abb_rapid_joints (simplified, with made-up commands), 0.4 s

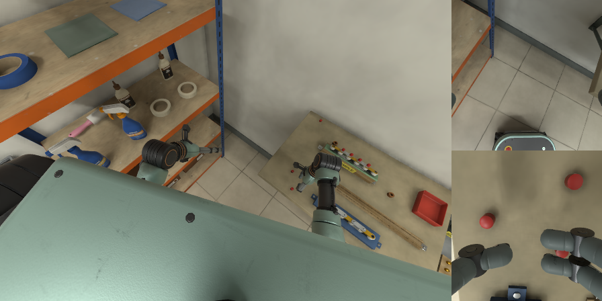R joints 5 3 82 3 -86 16, 442 -257 897, 1 0 -100, 96 -28 1, 22, tips 0 -20 130, 12 19 131, -12 19 131. L joints -28 4 138 12 -72 96, 392 205 1095, 60 -17 -78, -2 -98 20, 126, tips 0 75 145, 12 -74 147, -12 -74 147. Torso joints 945. Base. Camera 111 20 1687, 44 13 -89, 29 -96 0
T_ROB_R: MoveAbsJ [4.7,3.1,82.2,3.5,-86.4,15.8], v10, fine, tool0;
T_ROB_R: g_MoveTo 22.1;
T_ROB_R: Set_thumb [0.0,-20.2,129.5];
T_ROB_R: Set_index [11.5,19.0,130.8];
T_ROB_R: Set_middle [-11.5,19.1,130.6];
T_ROB_L: MoveAbsJ [-28.2,3.9,138.3,12.0,-72.2,96.0], v10, fine, tool0;
T_ROB_L: g_MoveTo 126.1;
T_ROB_L: Set_thumb [0.0,75.1,145.4];
T_ROB_L: Set_index [11.5,-74.1,146.5];
T_ROB_L: Set_middle [-11.5,-74.1,146.5];
Set_torso [945.0];
Set_base [0.0,0.0,0.0];

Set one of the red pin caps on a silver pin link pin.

T_ROB_R: MoveAbsJ [9.2,1.0,76.8,1.4,-85.6,19.5], v80, fine, tool0;
T_ROB_R: g_MoveTo 22.5;
T_ROB_R: Set_thumb [0.0,-20.4,129.5];
T_ROB_R: Set_index [11.5,19.4,130.8];
T_ROB_R: Set_middle [-11.5,18.6,130.5];
T_ROB_L: MoveAbsJ [-28.2,3.9,138.3,12.0,-72.2,96.1], v10, fine, tool0;
Set_base [0.1,-0.1,0.0];
